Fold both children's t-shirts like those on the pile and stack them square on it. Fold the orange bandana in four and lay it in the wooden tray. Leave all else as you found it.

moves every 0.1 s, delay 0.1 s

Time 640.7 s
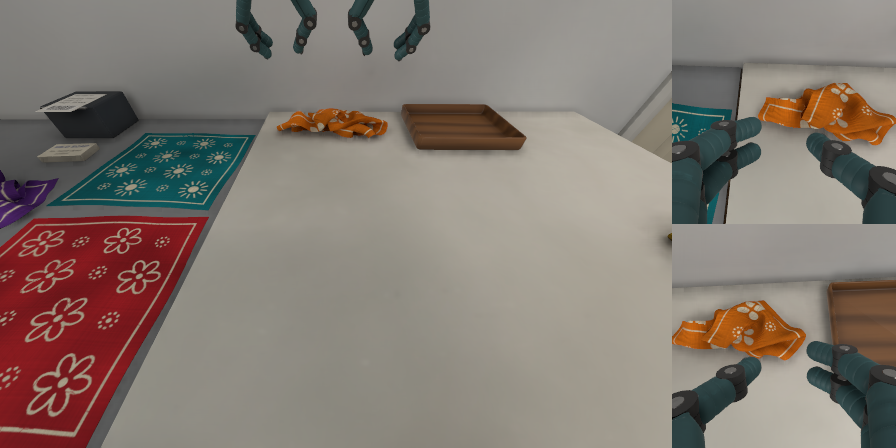C545 R522519372501584554600499499036t500473645i512526647m488526647e566446285 L481519372501584554600500499036t500527646i512474647m488474647e435446286 E500545

hold
hold
hold
hold
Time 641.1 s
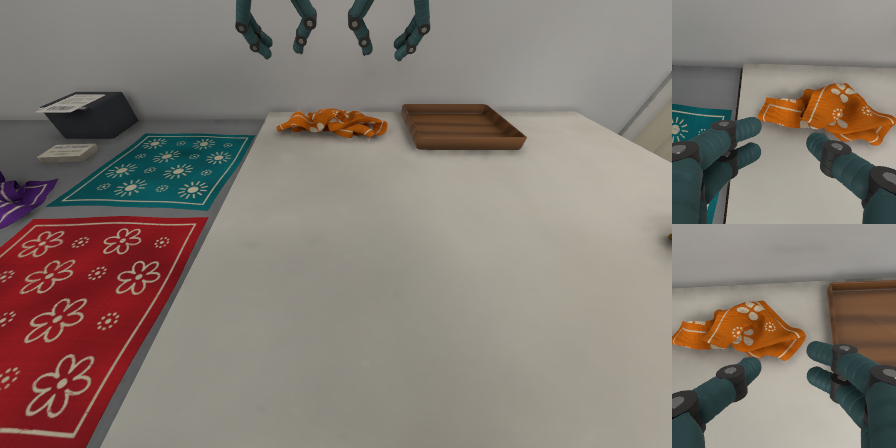C545 R522519372501584554600499499036t500473645i512526647m488526647e565446285 L481519372501584554600500499036t500527646i512474647m488474647e434446286 E500545

R500501500 L500501500
R500513500499500500500e505511507 L500513500499500500500e495511507
R500527499497500500500e512523515 L500528499497500500500e488523515
R501537499e517530520 L500538499e483531520
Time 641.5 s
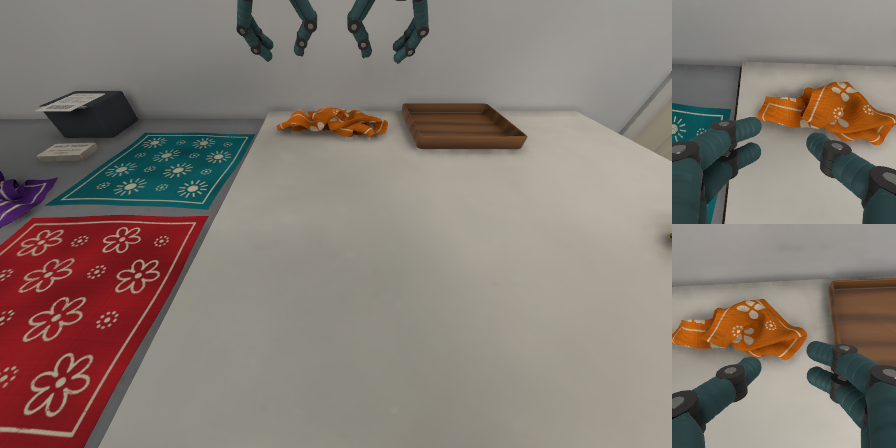C545 R522523372501586552600499499036t500473645i512526647m488526647e567448288 L481523372501585552600500499036t500527646i512474647m488474647e432449290 E500545

R500527502500500500500e518528518 L500528502500500500500e481529517
R499517501e516525514 L500518501e483526513
R499515499e515526511 L500516499e486526511
R500513500501500500500e513525509 L501513500e488524509
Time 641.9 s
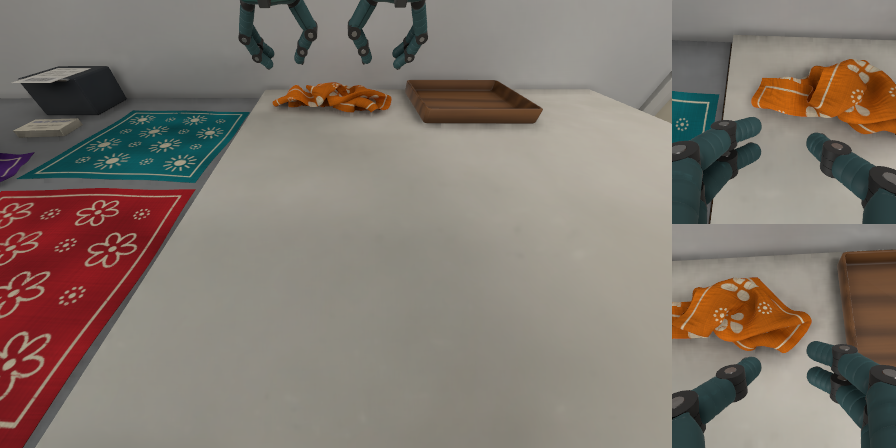C545 R522521372501586552600499499036t500473645i512526647m488526647e573446294 L481522373501585552600500499036t500527646i512474647m488474647e426447296 E500545

R500514501501500500500e512525508 L501513501e489525508
R500514501e511527507 L500514500501500500500e489528507
R500512500501500500500e510527506 L500512500e490527506
R499507501502500500500e510526505 L500508501501500500500e491526505
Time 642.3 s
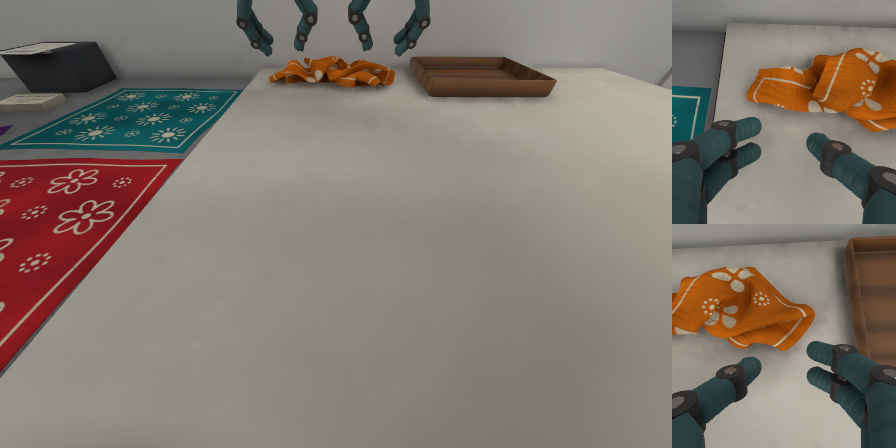C545 R522516374501585553600500499036t500473645i512526647m488526647e580448300 L481516374501585553600500499036t500527646i512474647m488474647e420449301 E500545

Re509526504 L500506500501500500500e491527504
R500499501501500500500e506517502 L500499500e494517502
R500496500e503506500 L500496501501500500500e498505500
hold
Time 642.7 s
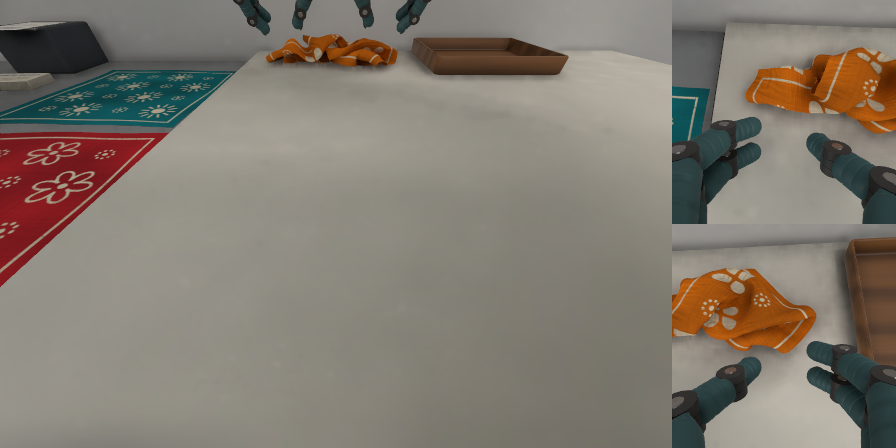C545 R522509375501584554600500499036t500473645i512526647m488526647e582449302 L481510375501584554600500499036t500527646i512474647m488474647e418450303 E500545

hold
hold
R502501498499502502500 L499500502499500499500
R504499495498504504500 L497496505498501497500
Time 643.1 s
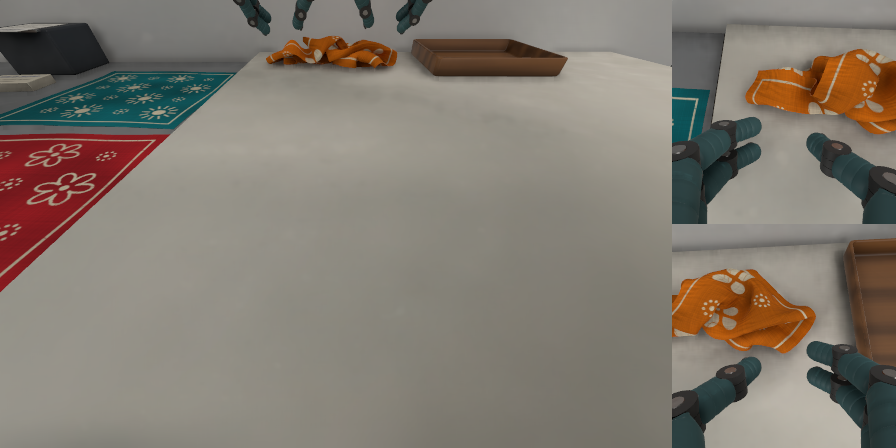C545 R522510375501584554600500499036t500473645i512526647m488526647e583450302 L481510375501584554600499499036t500527646i512474647m488474647e418451303 E500545

R505498494497505505500 L496495506498501497500
R505498494496505505500t500499500 L496495507498501497500
R506498494496506505500 L497495507498501496500
R507497493496506506500 L496495507498501496500
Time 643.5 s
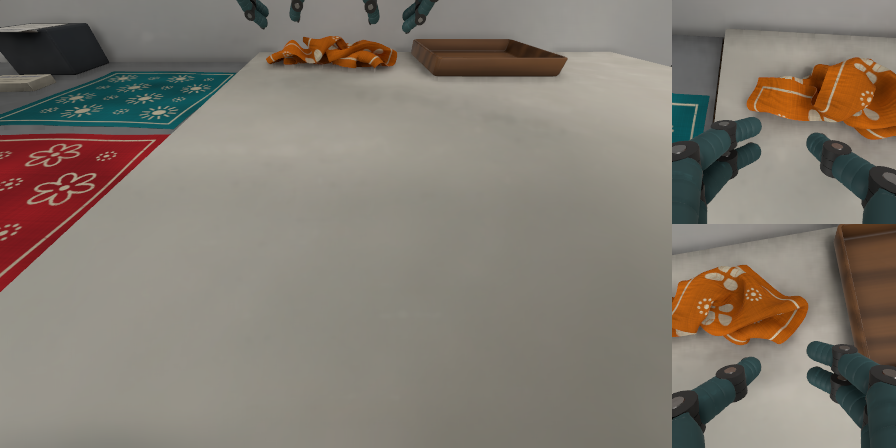C545 R524509372498586550599507491036t500473645i512526647m488526647e586450301 L479508378506585552600494497036t500527646i512474647m488474647e416450303 E500545

R506497492496506506500 L496496507498501496500
R507497492496507506500i500501500m500501500 L496495508498501496500
R508497492496508507500 L495496509498501495500
R508496491495508508500t500499500i500502500 L495497509497501495500
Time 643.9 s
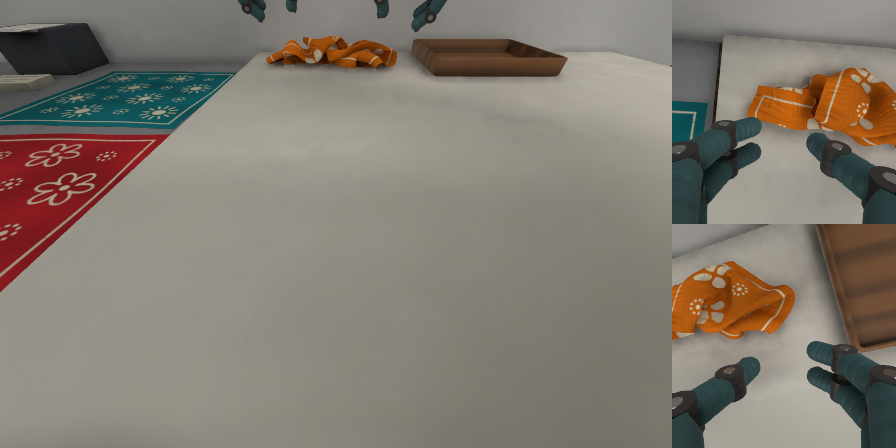C545 R528507368494589545596517478037t500472645i512527647m488527647e591449298 L478505382514587548599487496036t500527646i512474647m488474647e415451302 E500545

R508495491495508508500i500501500m500501500 L495497509497502495500
R509496490494509508500 L495498508497502495500
R510496489494509509500 L494499508496501494500
R510495489494509509500i500501500m500501500 L495499509496502494500
